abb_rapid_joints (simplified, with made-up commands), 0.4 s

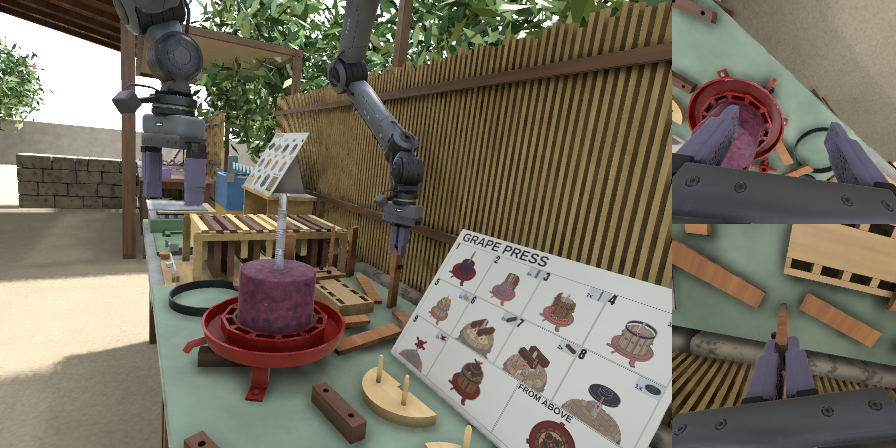R joints 7 44 -125 91 25 -46 -125, -94 -263 164, 0 0 -100, 67 -74 0, 11. L joints 57 13 -98 77 -67 -27 21, 400 40 310, 0 0 -100, 78 -63 0, 94. Torso joints 786. Base. Camera 228 695 396, -15 -97 -18, -99 14 9
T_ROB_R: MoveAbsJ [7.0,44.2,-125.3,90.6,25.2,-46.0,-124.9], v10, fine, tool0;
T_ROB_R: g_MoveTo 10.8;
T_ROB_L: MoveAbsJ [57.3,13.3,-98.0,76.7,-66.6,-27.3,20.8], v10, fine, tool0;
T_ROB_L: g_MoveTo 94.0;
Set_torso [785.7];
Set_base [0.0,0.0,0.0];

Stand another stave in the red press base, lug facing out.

T_ROB_R: MoveAbsJ [5.7,47.9,-123.3,96.7,28.4,-47.9,-130.9], v80, fine, tool0;
T_ROB_R: g_MoveTo 0.0;
T_ROB_L: MoveAbsJ [57.4,13.3,-97.9,77.0,-66.8,-27.3,21.0], v10, fine, tool0;
Set_torso [784.3];
